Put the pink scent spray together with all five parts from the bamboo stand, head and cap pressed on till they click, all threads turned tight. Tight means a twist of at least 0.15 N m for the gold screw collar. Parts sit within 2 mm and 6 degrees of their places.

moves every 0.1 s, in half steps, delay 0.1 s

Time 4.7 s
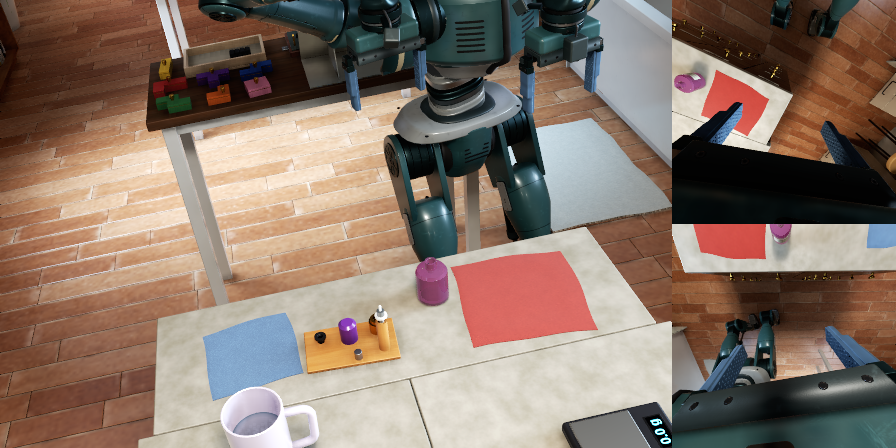C537 R500654540500600501407500463110e435611574 L571660533500600500593500537110e630615579

hold
B500498500
B501493500
B501485500
B502478500
B502472500
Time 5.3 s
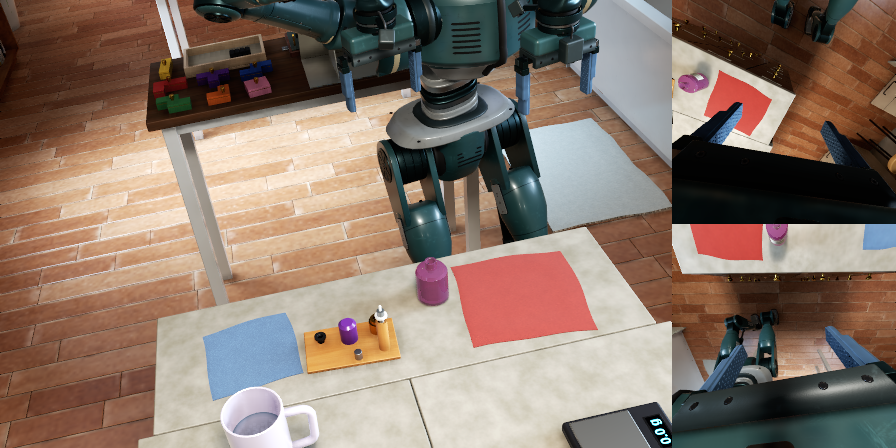C537 R497654539499600500407499463110e432611573 L568660531500600500593500537110e627615577

B503468500
B503466500
B503466500
B502468500
B502471500
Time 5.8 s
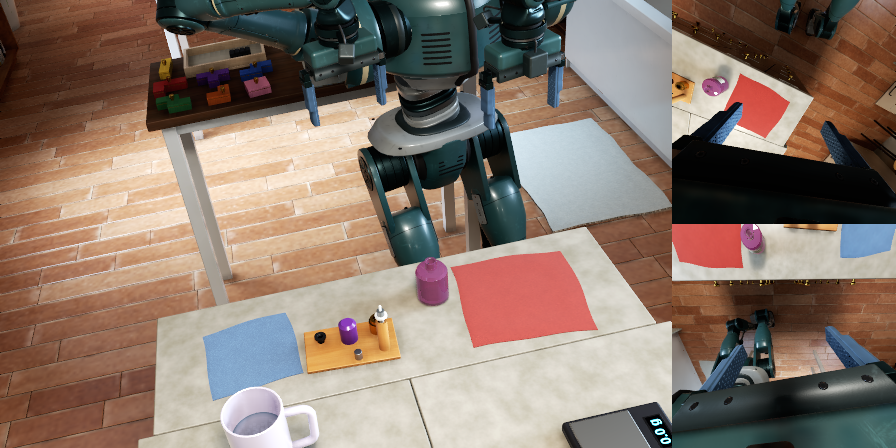C537 R481654531500600501407500463110e418611566 L552660523500600500593500537110e613615570

B502476500
B502482500
B501490500
hold
hold
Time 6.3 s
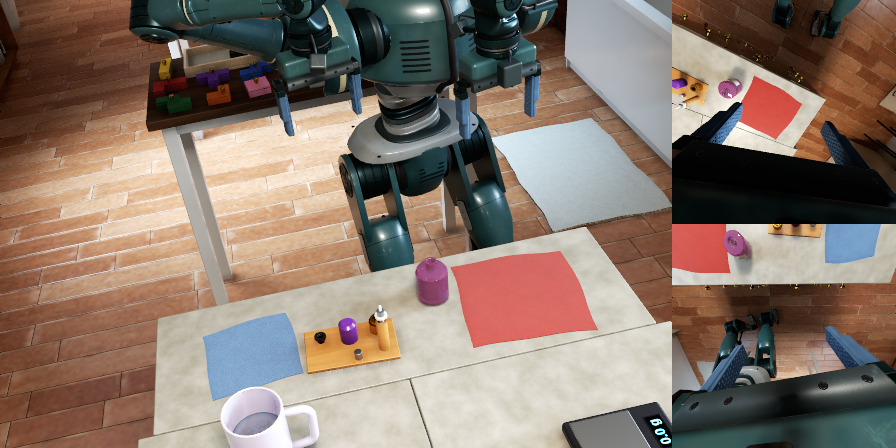C537 R472654526500600501407500463110e407611561 L543660519501600500593500537110e602615565

hold
hold
hold
R499506494500504500460 L498506498501496504480
R497514485498508500460 L495514497504490509500
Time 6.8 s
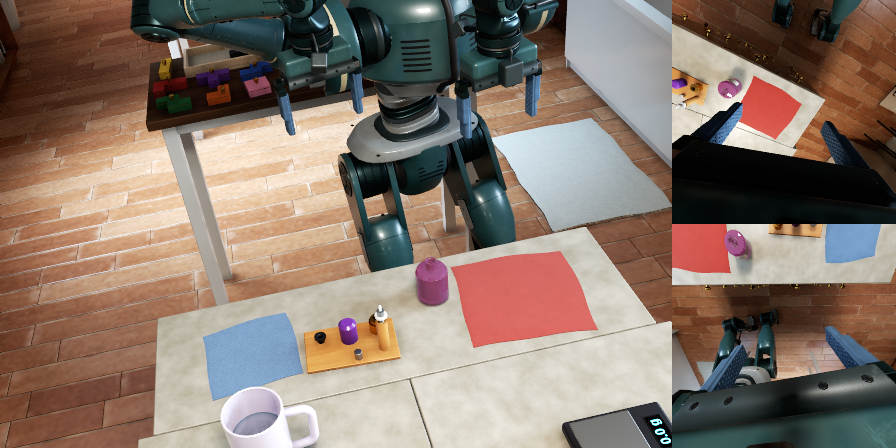C537 R473654527500600501407500463109e407611561 L544660519500600500593500538110e602615565

R495526474498514498460 L492524492509482516500
R493536466500520498460 L486532489509478523500
R491542457500524500460 L486536489509476524500
R492544453500528500460 L486534489511474527500
R491544455500528500463 L486534489511474527500
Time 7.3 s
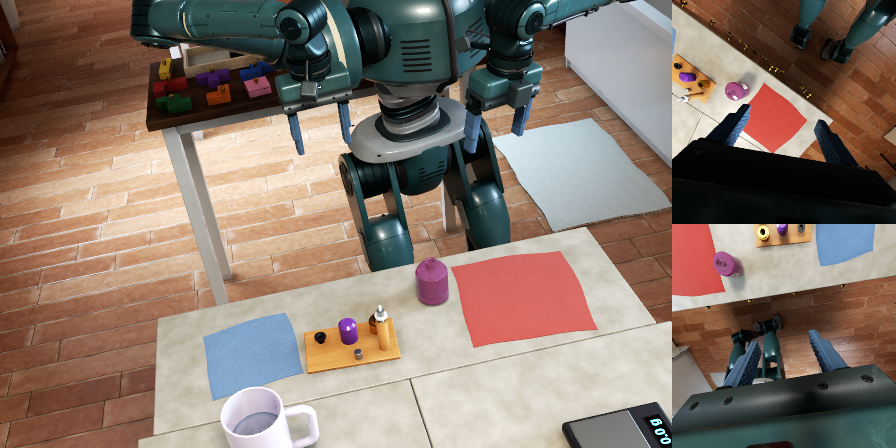C537 R471663518500600500402500479063e407613558 L541667517482598505584512554090e606621563

R489546455500528500500 L486534487511474525500
R490546453500526500500 L486534487511474525500
R490546453498526500500 L486532489511474525500
R491544455498526500500 L486532487509474524500
R491544455500526500500 L486532487509474524500
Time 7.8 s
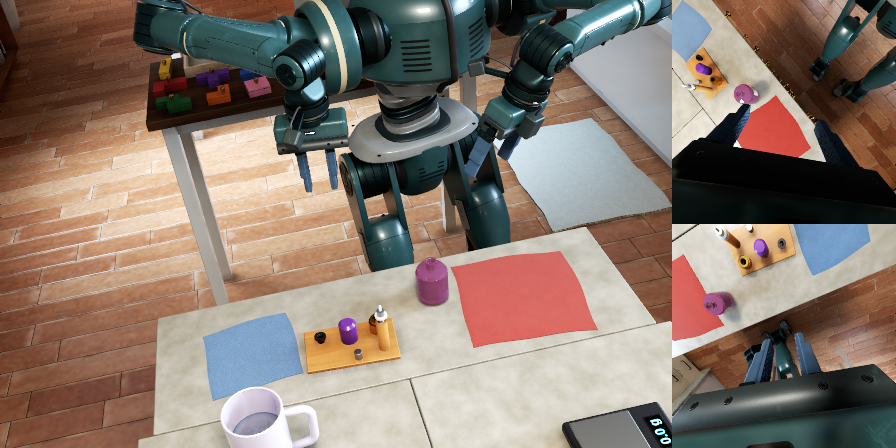C537 R469675506500600500400500504031e410614553 L537676514459591508564523573090e612632563

R490544453500528500500 L486534487511476527500
R492546453500528500500 L486532487511476527500
R492546453498526500500 L487532485511474525500
R491544455498526500500 L487532485509474524500
R489544455500526500500 L489532485509474524500
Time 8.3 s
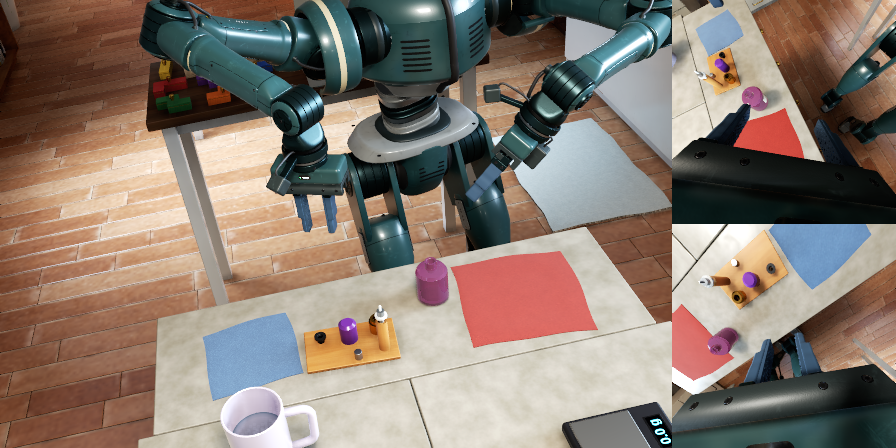C537 R466687494500600500404500528031e414613546 L534684510437578503539528588090e617644564

R489546455500526500500 L489532485511474525500
R492546453500528500500 L489532485511474525500e514542511
R492546453498528500500 L489532483511474527500e514542513
R492544453498526500500 L489530483509474526500
R491544455498526500500 L489532483511476525500
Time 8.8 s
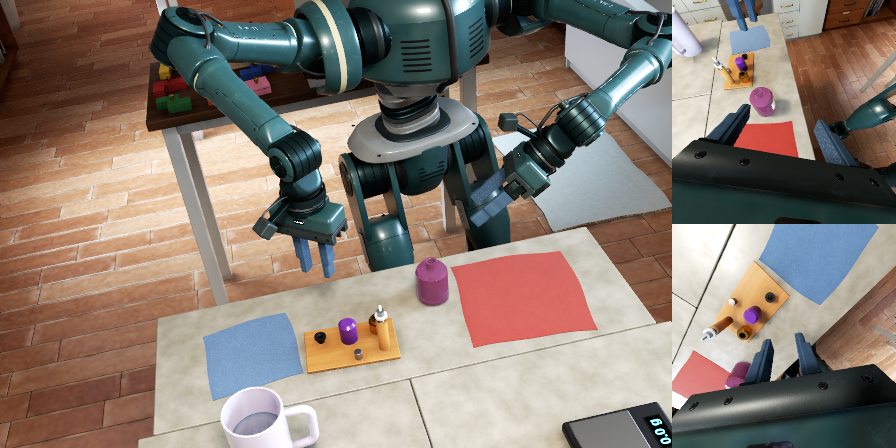C537 R464699482500600500414500551031e421615538 L531693505421561493511525596090e621656567

R491544455500526500500 L489532483511476525500
R491544457500526500500 L489532483511474525500
R492540463500522500500 L489530483509474524500
R493536474498516500500 L489528483509474524500
R497528485498510500500 L487528483511474527500
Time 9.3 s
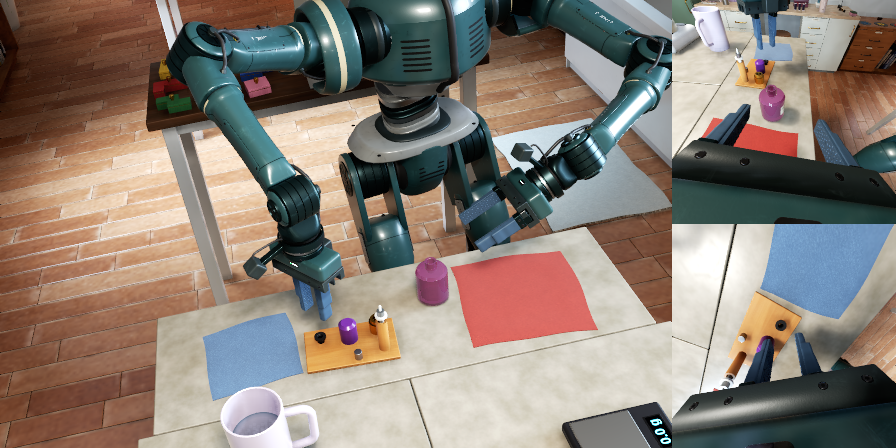C537 R462710472500600500427500568031e428619529 L528701501413544479484515597090e622669571

R499522494 L485530482511474525500
R500514498 L478538481509478523500
R500510500 L472544480506480518500
L473538484505486513500
L482522490502490509500
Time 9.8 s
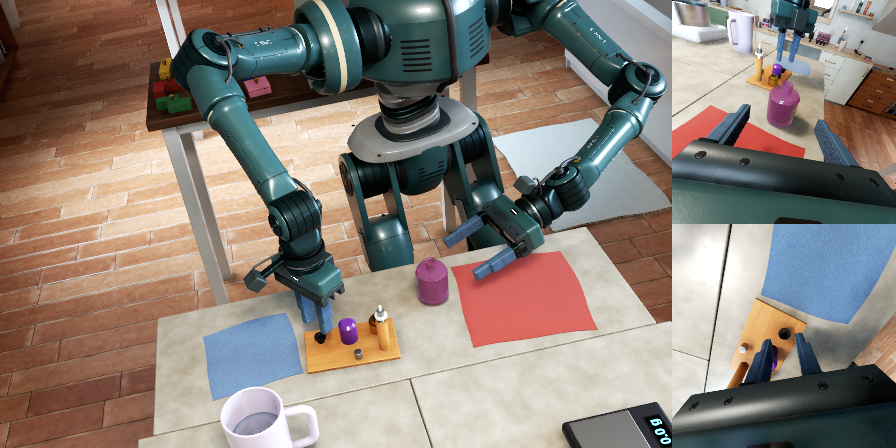C537 R461715470500600500429500570031e430621527 L523711496411528463463502593090e618684575

R500500500 L487510493501496504500
L491504494
hold
hold
hold
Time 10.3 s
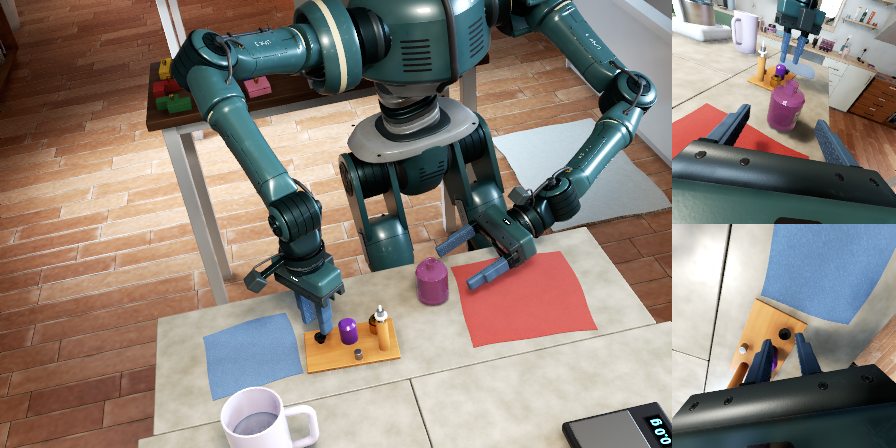C537 R461715470500600500429500570031e430621527 L520713494411526461460500592090e614688574

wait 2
R500510500 L483504494500500500482
R498520500 L464508486
R498530500 L447512480
R498532500 L443512479
R500526500 L452508484
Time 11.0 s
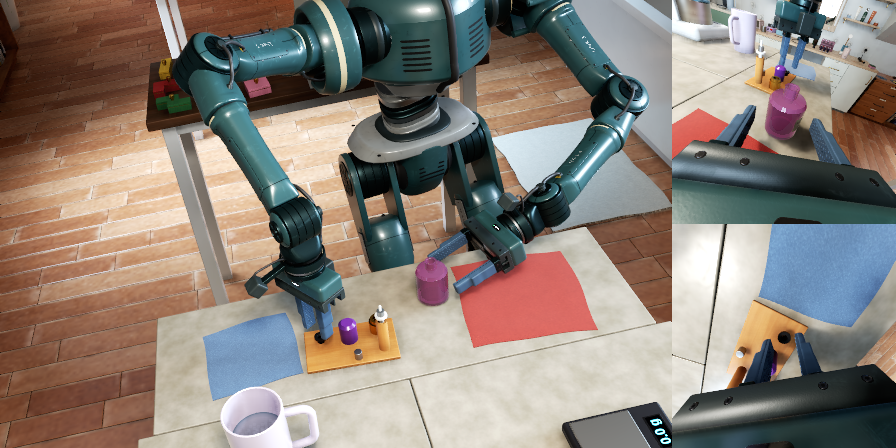C537 R461718470500600500429500570031e430623526 L514714492411526461460500592072e608689572

R500516500 L468506487
R500508500 L485502493
hold
hold
R500498500500498500469 L500500500500500500460
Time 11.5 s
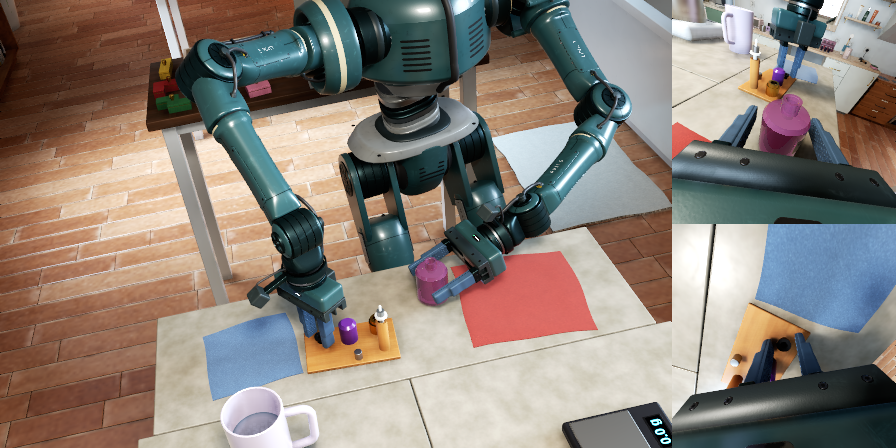C537 R461722470500600500429500570031e431625524 L506715489411526461460500592072e601689569

L500500500500500500460
L500500500500500500460
L500500500500500500460
L500500500500500500460
L500500500500500500490
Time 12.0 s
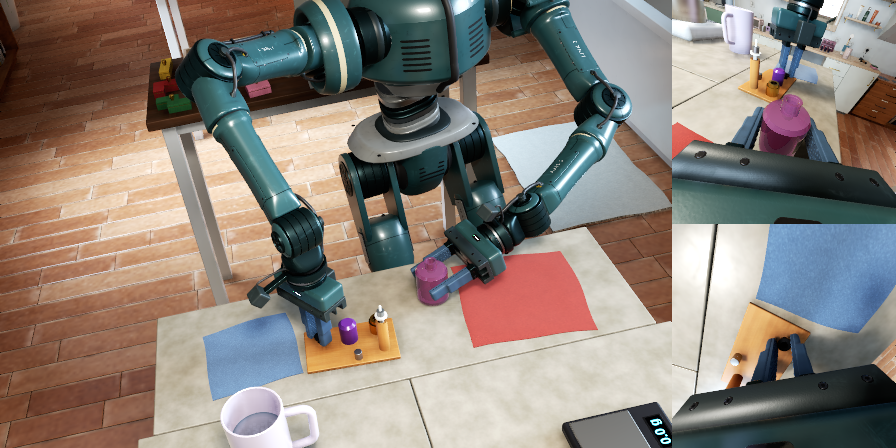C537 R461722470500600500428500570019e431625524 L506715489412526461460500592054e601689569

L500500500500500500490
L500500500500500500490
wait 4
R500480502502494500500
R502454502502486500500
R511428505500474500500
R521416509500466500500
R533420515500462500500
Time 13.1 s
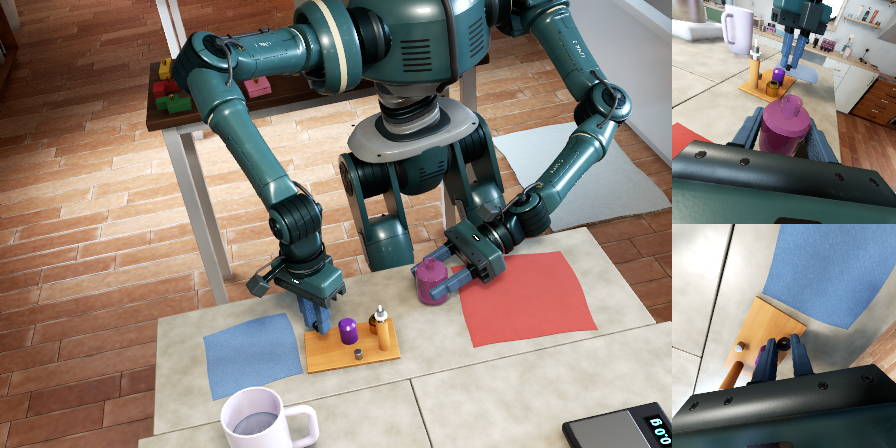C537 R462714471500600500422500562019e429621527 L506715489412526461460500592054e601689569

R545430520500462500500
R560446525500462500500
R571462530502462500500
R587476535502460500500
R595488541500460500500
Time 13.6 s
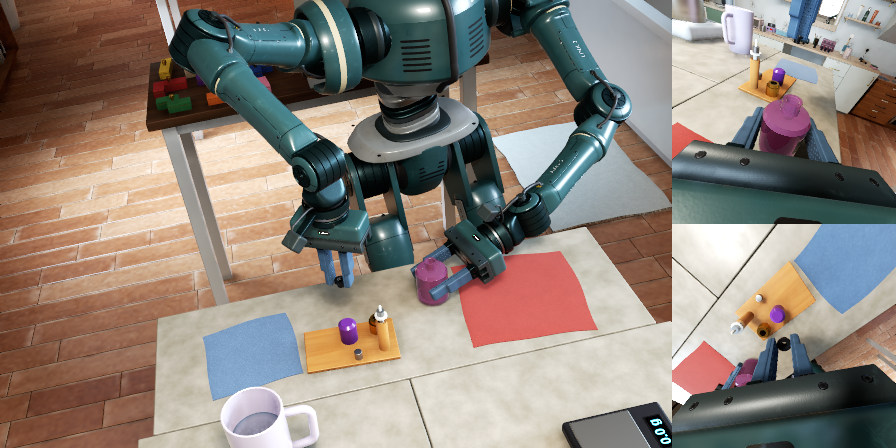C537 R475697476500600500405500532019e431613530 L506715489412526461460500592054e601689569

R603498545500462500500
R605502543500464498500e554492477
R601504542500464498500e547508473
R592506538500468498500e544510475
R562512526500478500500e537508481
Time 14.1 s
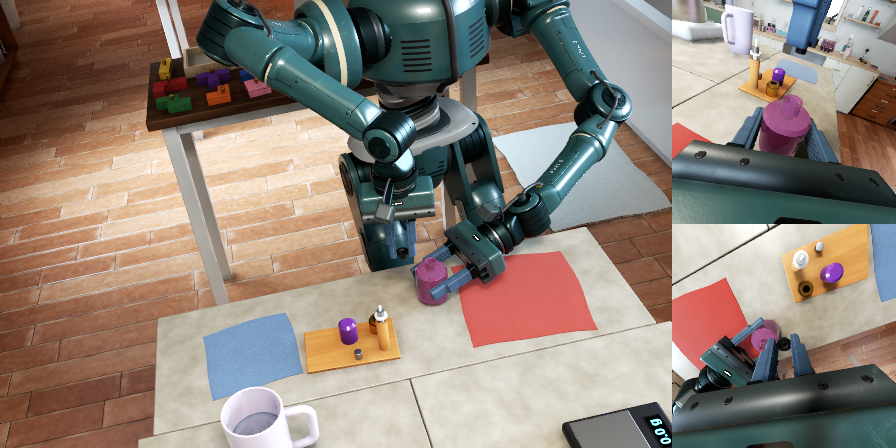C537 R501696487500600500400500498019e444610525 L506715489411526461460500592054e601689568

R532520513500490500500
R509520504
R502512500
hold
hold
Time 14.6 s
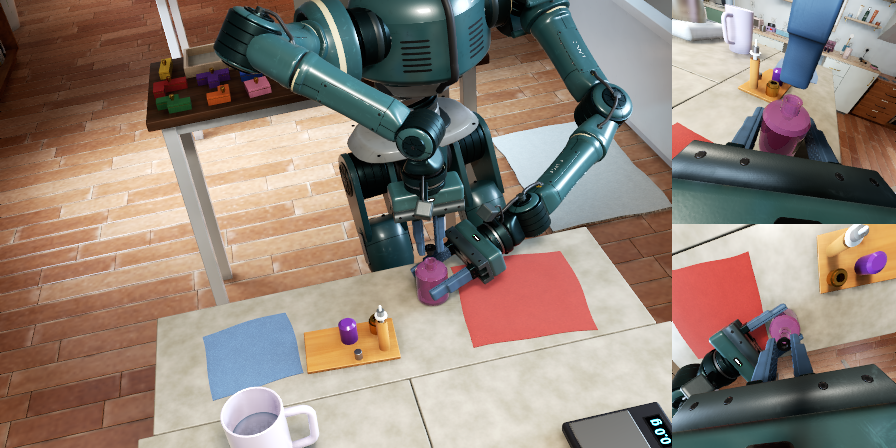C537 R510700491500600500401500488019e450612522 L506715489411526461460500592054e601689568

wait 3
R500504500
R498508502500498500500
R498512502
R498512500
R500512500
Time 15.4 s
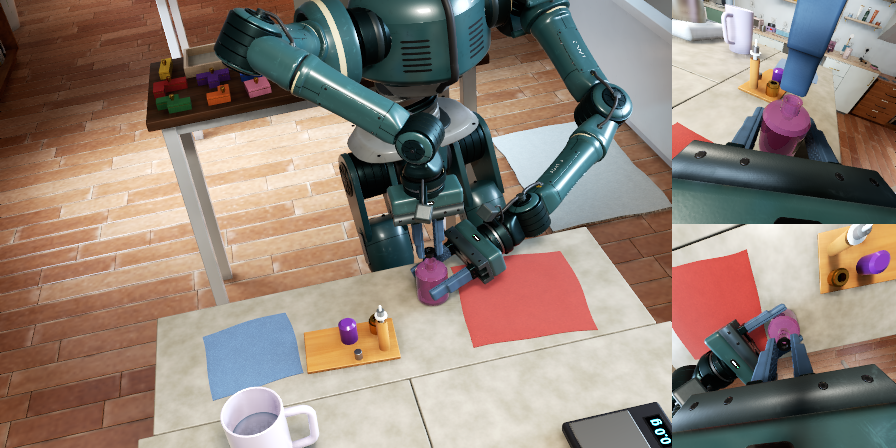C537 R509702491500600500401500487019e450613521 L506715489412526461460500592054e601689568

R500510500
R500508500
R500506500
R500506500
hold
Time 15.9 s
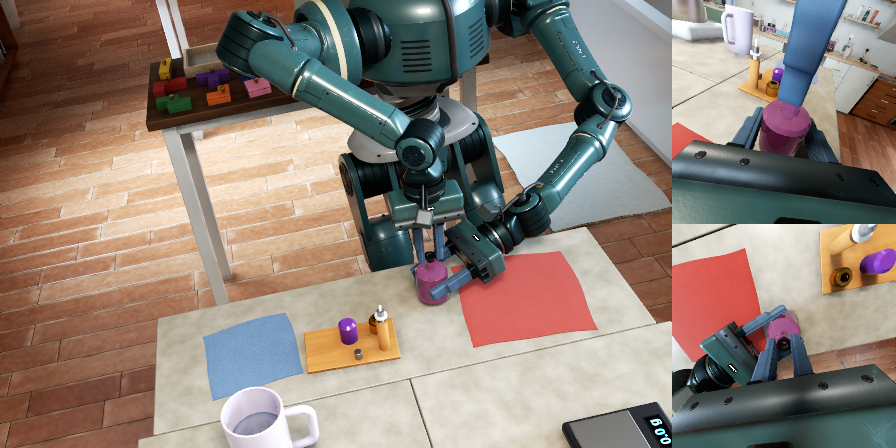C537 R509704491500600500401500487019e450614521 L506715489412526461460500592054e601689568

R500506500
R500508500
R500510500
R498510500
R498512500
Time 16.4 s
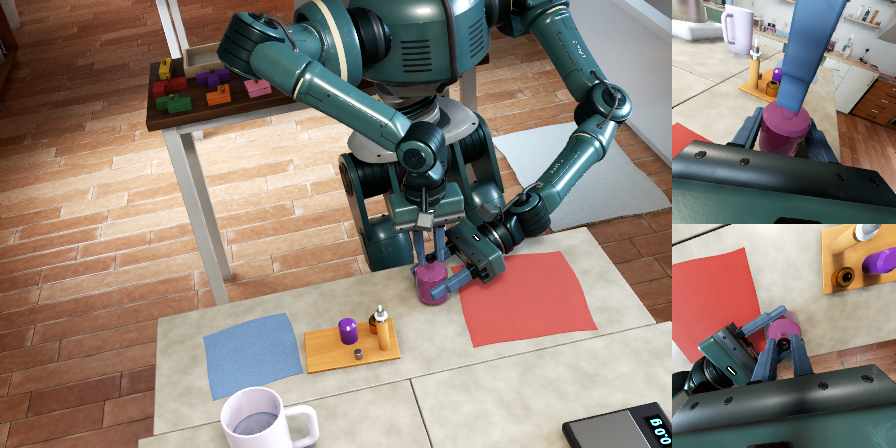C537 R510705491500600500401500487019e450614520 L506715489412526461460500592054e601689568

R500500500
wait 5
R500502500
R500504500
R500508500
R500510500
hold
hold
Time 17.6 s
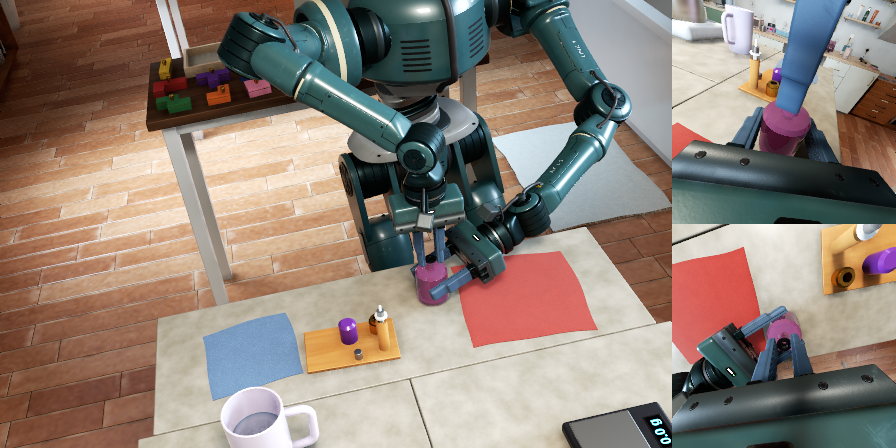C537 R510705491500600500401500487019e451614520 L506715489412526461460500592054e601689568

R500506500
R500500500500500498512
hold
hold
hold
R498496500
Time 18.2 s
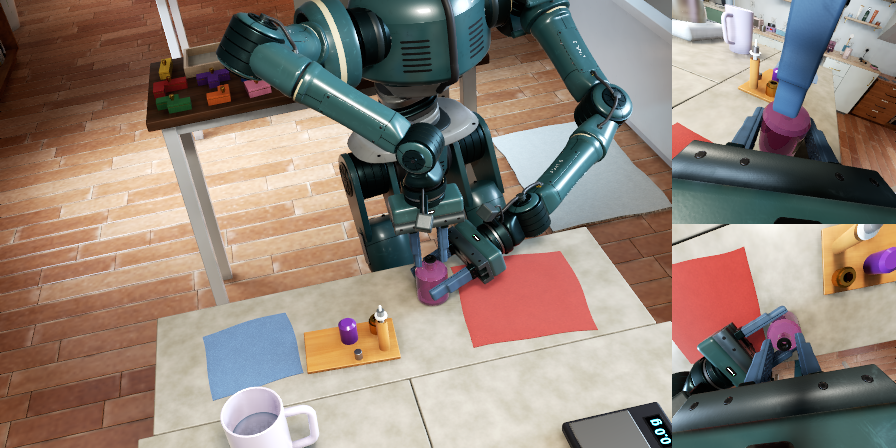C537 R510705491500600500401500487031e450614520 L506715489412526461460500592054e601689568

R497480497
R490464488500502500494
R470460461
R449468436500502500500
R434480418500504500500
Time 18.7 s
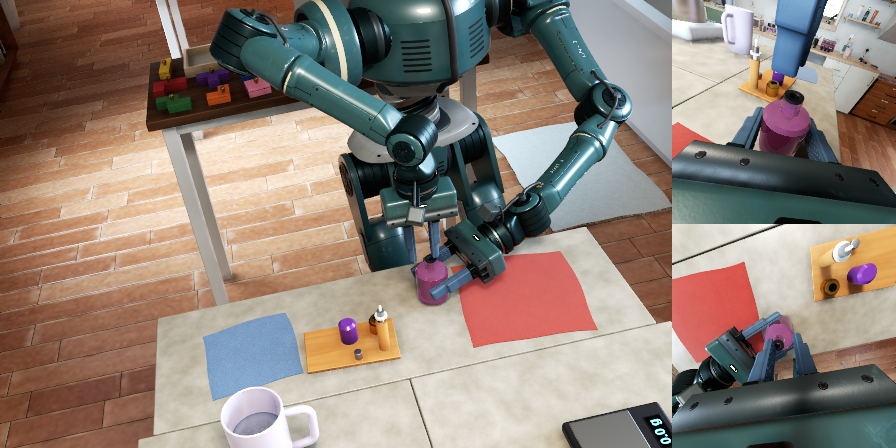C537 R505699486500600500401500488025e448613522 L506715489412526461460500592054e601689568

R430486415
R434488418500502502500
R440492426500502502500
R460506448
R479518473
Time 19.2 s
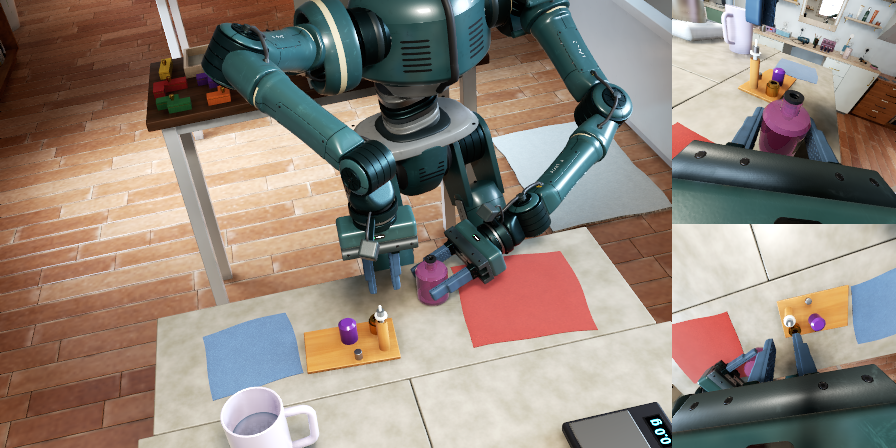C537 R489695465500600501400500490025e444618521 L506715489412526461460500592054e601689568

R492518490
R498510498
R500504500
hold
hold
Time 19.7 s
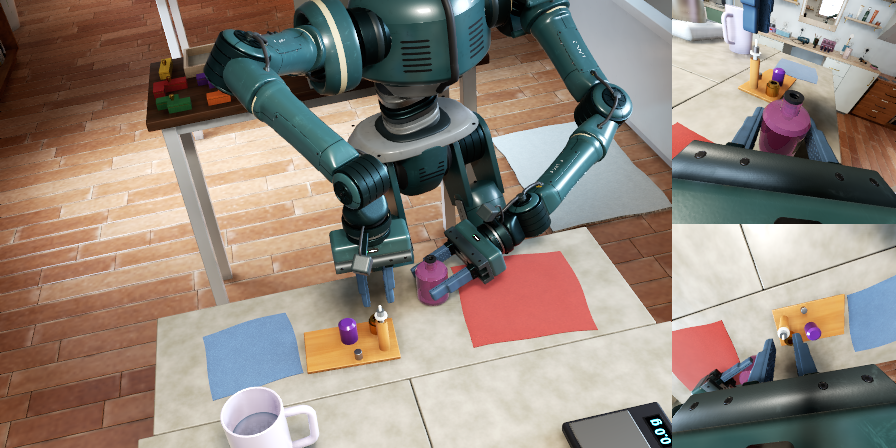C537 R487699463500600500400500490025e444620520 L506715489412526461460500592054e601689568

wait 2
R500516500
R500530500
R500534502
R500526502
R500516502
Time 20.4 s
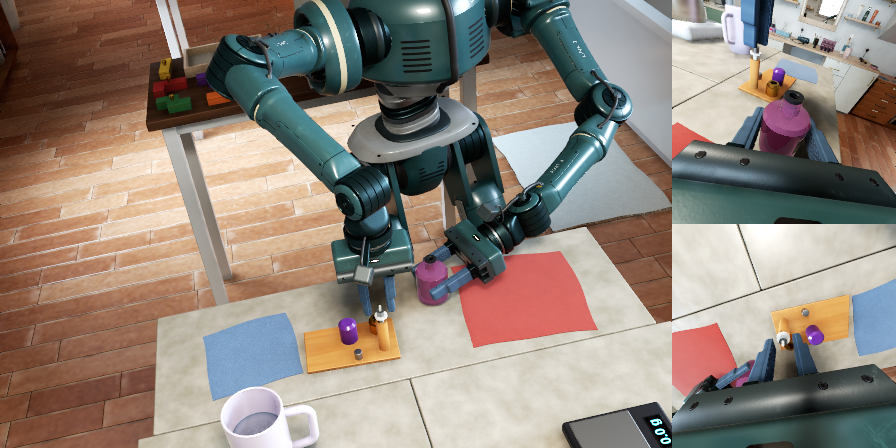C537 R487704463500600500401500490025e444622519 L506715489411526461460500592054e601689568

hold
hold
R500500500500500500475
hold
hold
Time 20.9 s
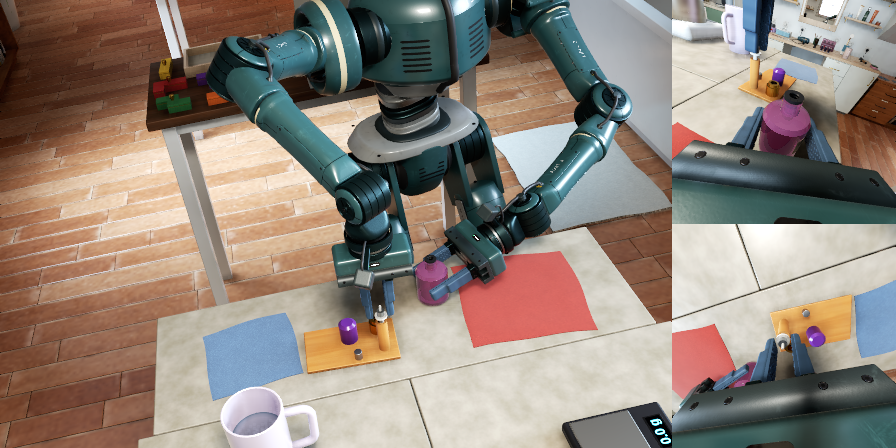C537 R487705464500600500400500490016e444622519 L506715489412526461460500592054e601689568

hold
hold
hold
R500478500
R500452500
R500420500
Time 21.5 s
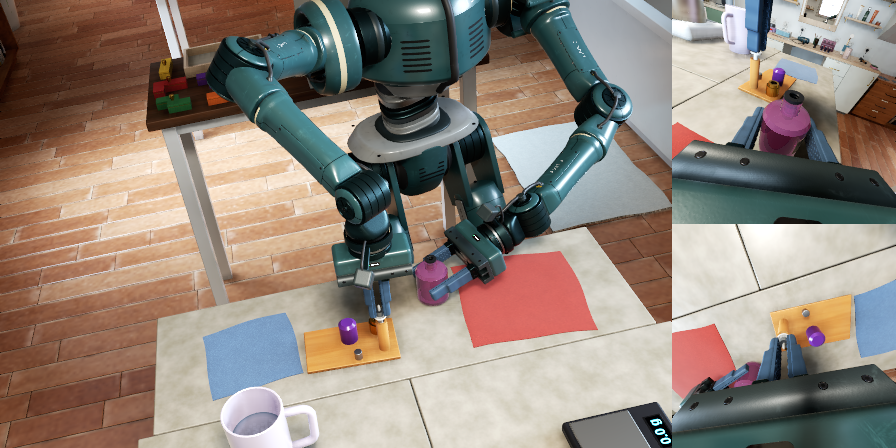C537 R487704464500600500400500490010e444622519 L506715489412526461460500592054e601689568

R505404507500498500500
R527416535e491464521
R552442562500496500500
R565468580
R571480587
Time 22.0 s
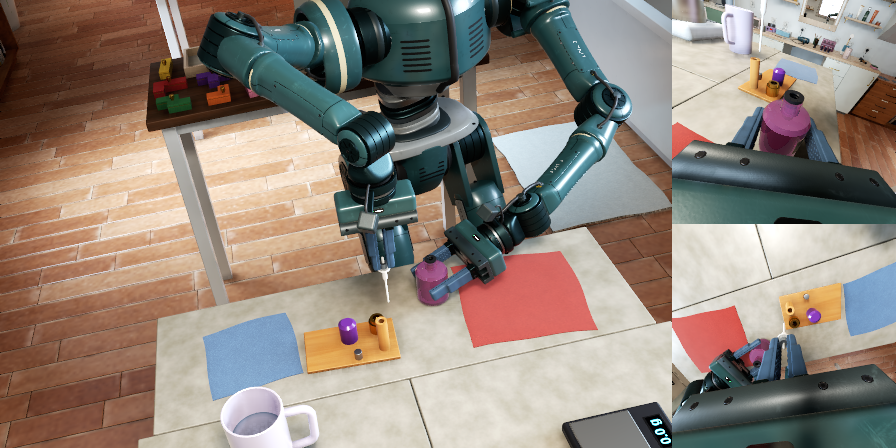C537 R492684470500600500401500489010e442613524 L506715489412526461460500592054e601689569

R569488587502498500500
R563490579e510492502
R543504556e503508495
R522518529
R510518510
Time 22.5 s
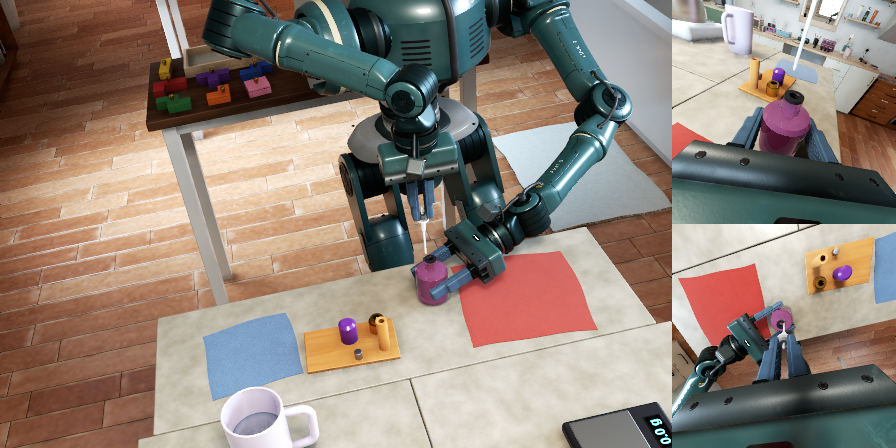C537 R508681490499600500401499487010e445608526 L506715489412526461460500592054e601689568

R503512503
hold
hold
hold
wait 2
R500512500
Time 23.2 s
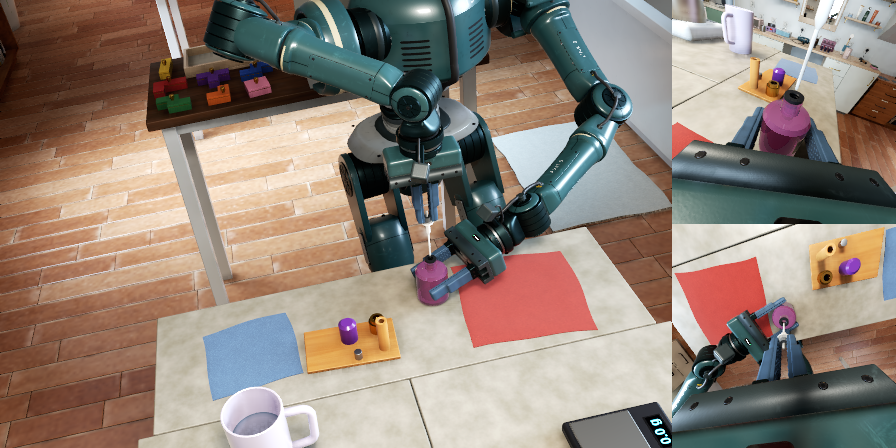C537 R510684492500600500401500487010e445609525 L506715489412526461460500592054e601689568

R500524500
R500536502
R500542500
R500548500
R500546500
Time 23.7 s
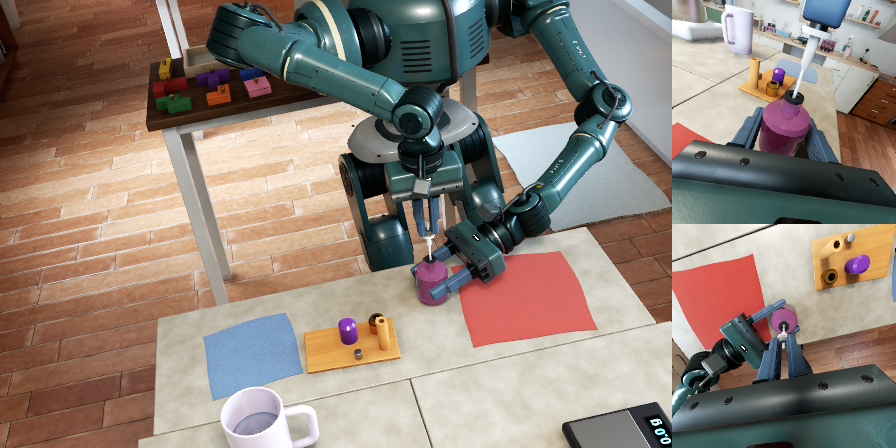C537 R510692492500600500401500487010e446611524 L506715489412526461460500592054e601689568

R500540500
R500532500
R500528500
R500524500
R500518500
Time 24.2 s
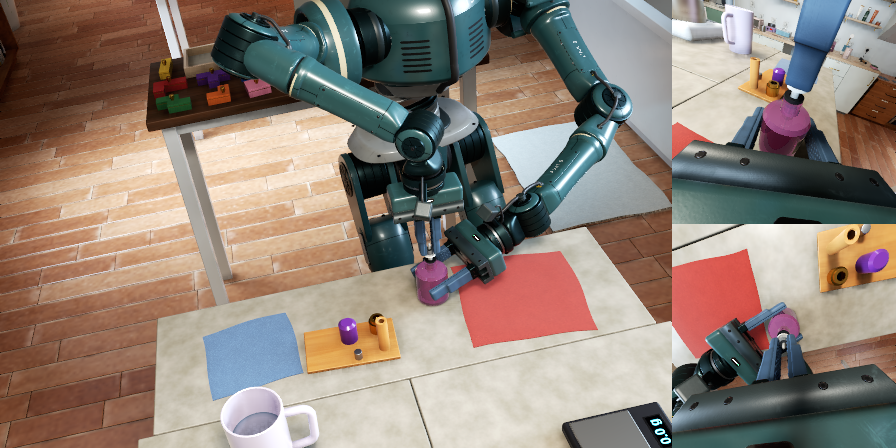C537 R510701492500600500401500487010e448614521 L506715489412526461460500592054e601689568

R500514500
R500510500
R500510500
R500508500
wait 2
R500504500
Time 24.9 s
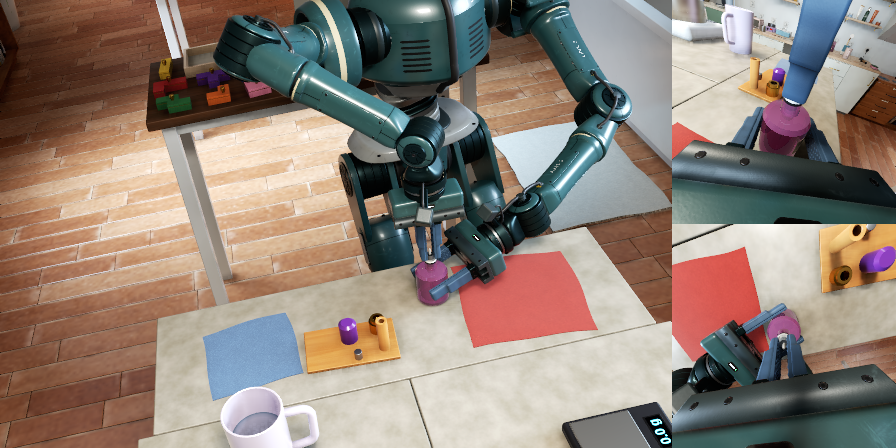C537 R510703492500600500401500487010e449615520 L506715489412526461460500592054e601689568

R500502500500500500524
R500500500
hold
hold
hold
hold
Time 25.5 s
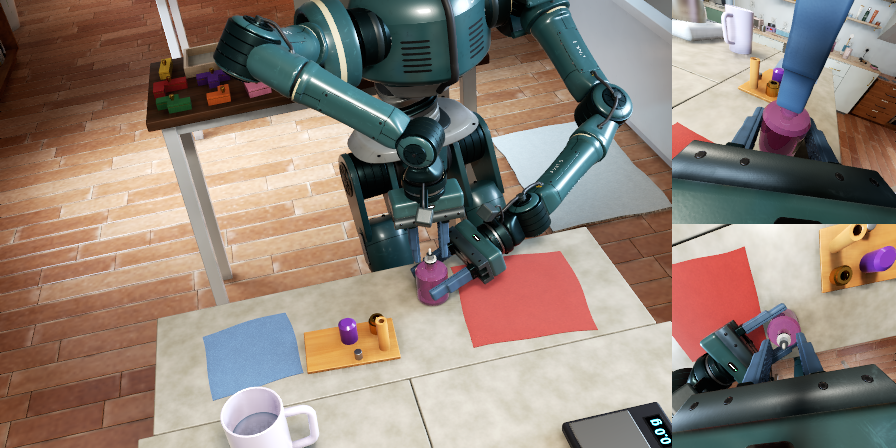C537 R510703492500600500401500487034e449615521 L506715489412526461460500592054e601689568

R500496500
R498482500500506498500
R496464499500512498505
R487454493500522500500
R477460483500528500500
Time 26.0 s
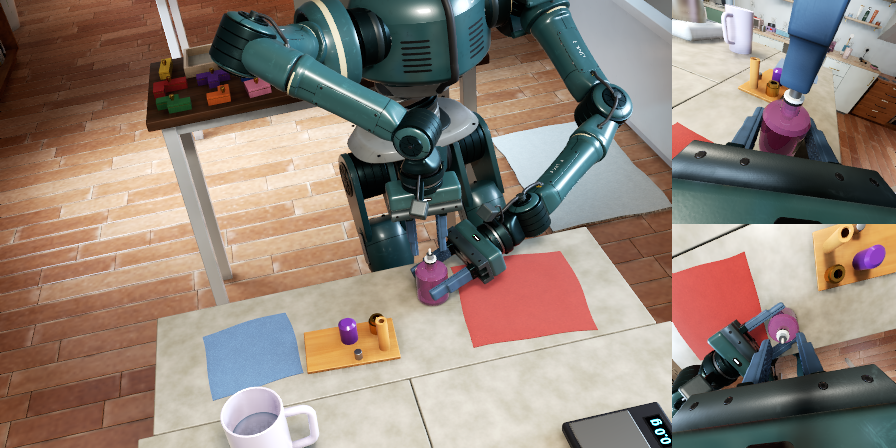C537 R509698492501600500400501493038e447614522 L506715489412526461460500592054e601689568

R456492468500532500500e472508506
R438528456500534500500
R429550450502532500500
R429554450500532500500
R433554453500530500500
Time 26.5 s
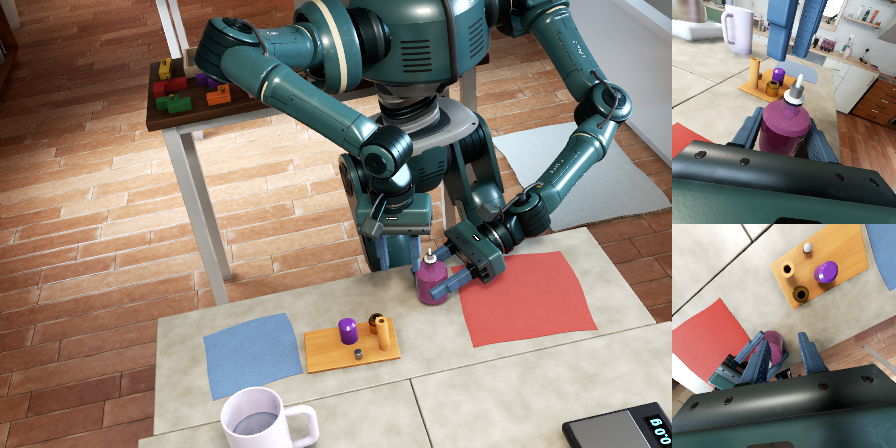C537 R495702482500600501402500522039e441616523 L506715489411526461460500592054e601689569

R441550459500526502500
R463542473500516502500
R482532488
R495520495498502500500
R498512498
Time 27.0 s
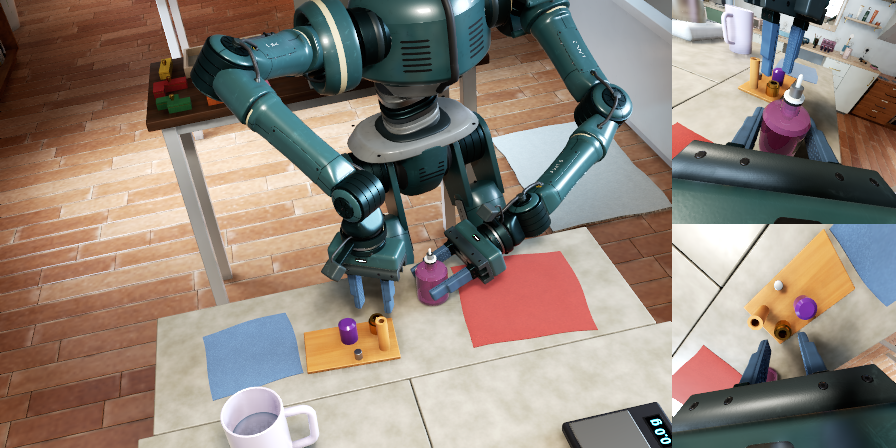C537 R485713474500600500407500537039e438622522 L506715489412526461460500592054e601689569

hold
hold
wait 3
R502512498
R502524498
R500534498
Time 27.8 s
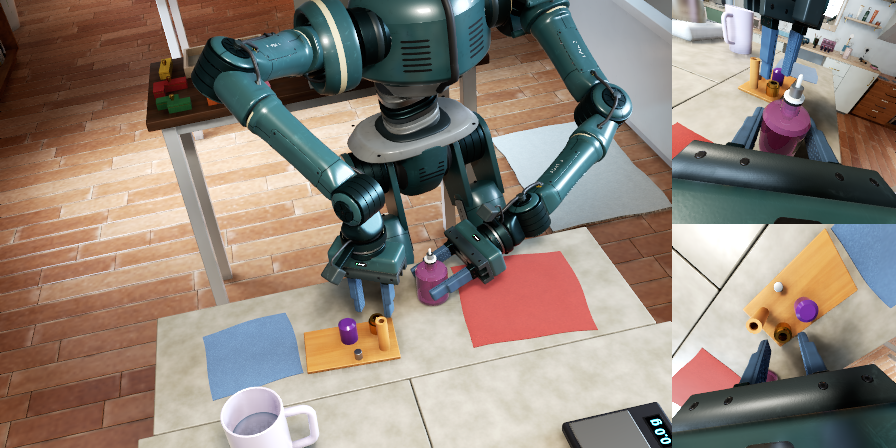C537 R485714474500600500407500537039e438623521 L506715489412526461460500592054e601689568

R500536498
R500530498
R500522500
hold
R500504502
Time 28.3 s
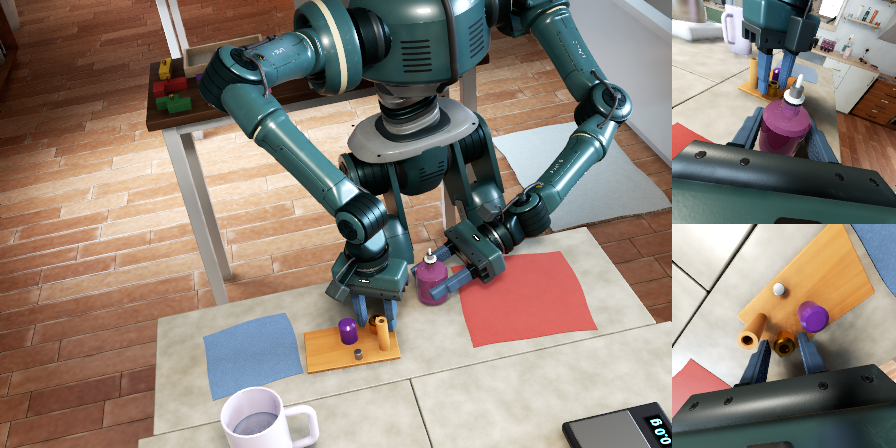C537 R485722474500600500407500537039e441626519 L506715489412526461460500592054e601689568

hold
R500500500500500500461
hold
hold
hold
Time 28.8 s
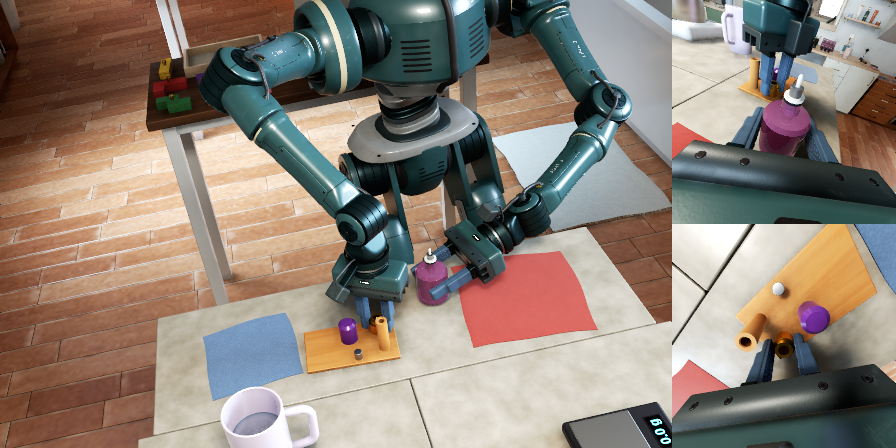C537 R485722474500600500407500537028e441627519 L506715489412526461460500592054e601689568

hold
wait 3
R502478502500494500500
R507454506500486500500
R523430515500476500500
R541418529500468500500e495468515
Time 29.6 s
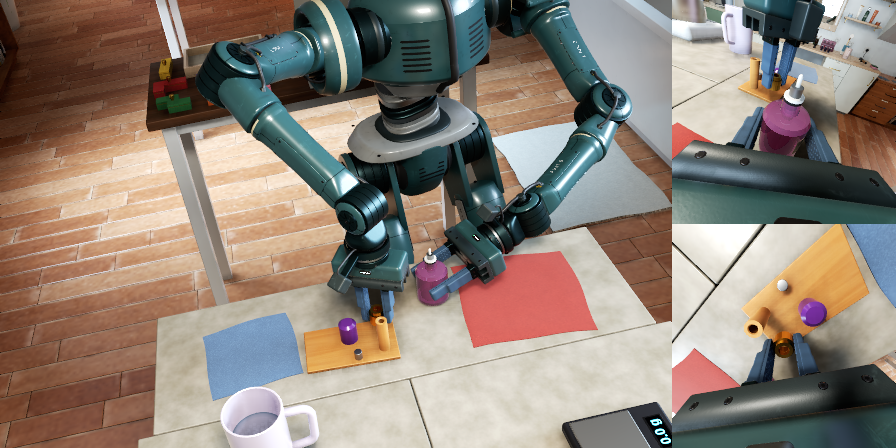C537 R486716475500600500405500531027e440625520 L506715489412526461460500592054e601689568

R557416541500464500500
R565422549502464500500
R569428550502466500500
R569440550500466500500
R558478543500472500500
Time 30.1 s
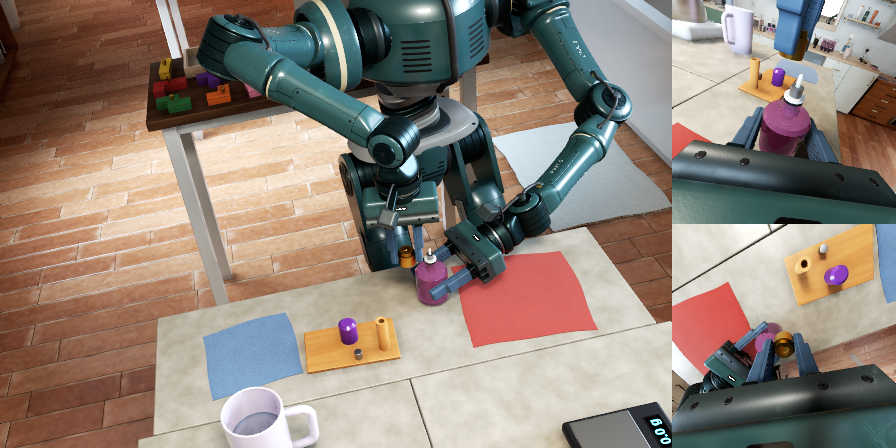C537 R502696486500600500400500500027e442615523 L506715489411526461460500592054e601689568

R544516532500480500500
R525538518502490500500
R509538506
R500526500500500498500
R498514498
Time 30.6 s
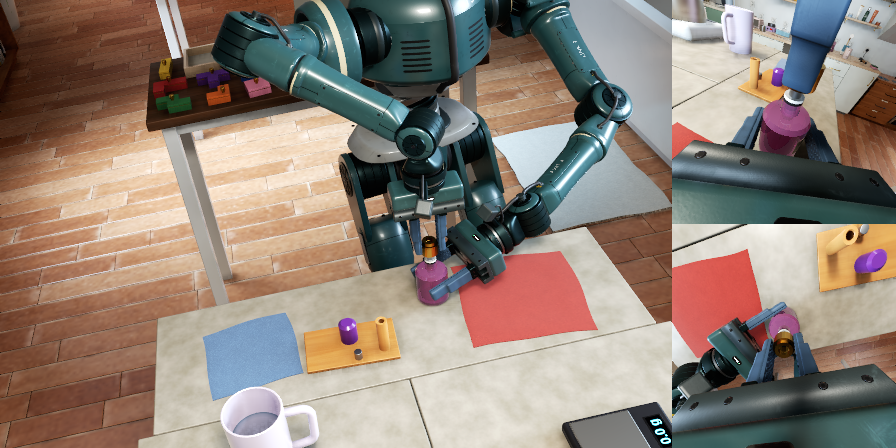C537 R510700492500600500401500487027e448614521 L506715489412526461460500592054e601689568

hold
R500502500
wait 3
R500502500
R500504500
R502506502
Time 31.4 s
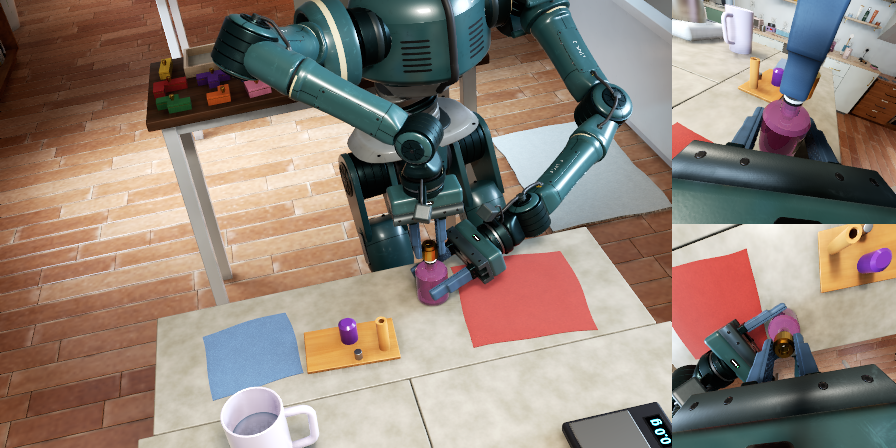C537 R510701492500600500401500487027e448614521 L506715489412526461460500592054e601689568

R502506502
R500506500
R498504500
R498506500
R500500500
hold
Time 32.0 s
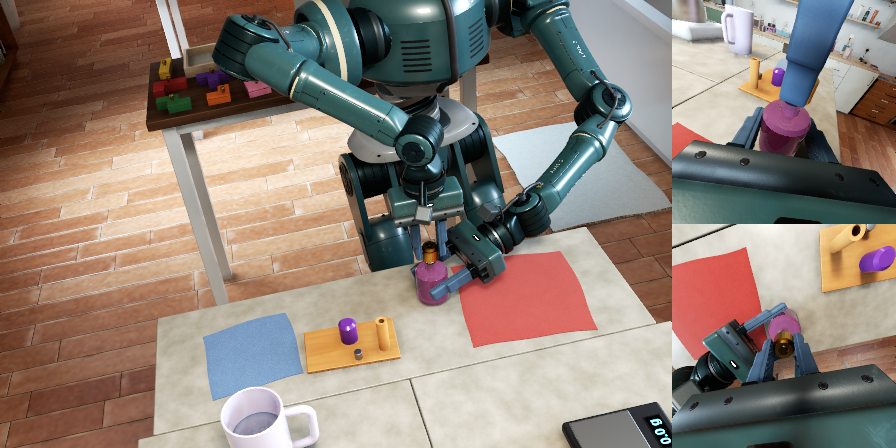C537 R510703492500600500401500487027e448615521 L506715489412526461460500592054e601689568

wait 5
R498500500
R498502502
R500502502
R502504500
hold
R502502498
